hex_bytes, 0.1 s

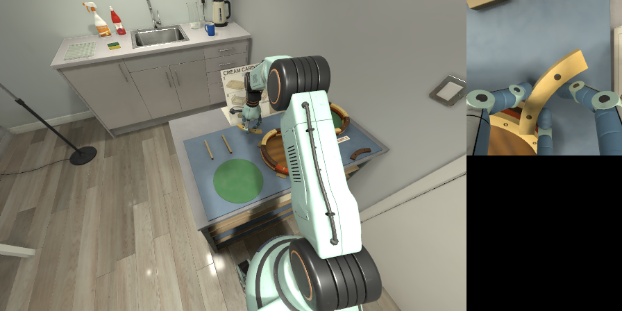R 84 609 637, -1 100 0, 38 1 92, 33, tips 0 -25 147, 21 13 146, -20 12 146. Base. Head -22 53. Camera 696, 0 80 60, 100 0 0

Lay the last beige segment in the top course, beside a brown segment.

6CA7517ED7EE80A7A4CB6800800800800800800800800800800800800800800
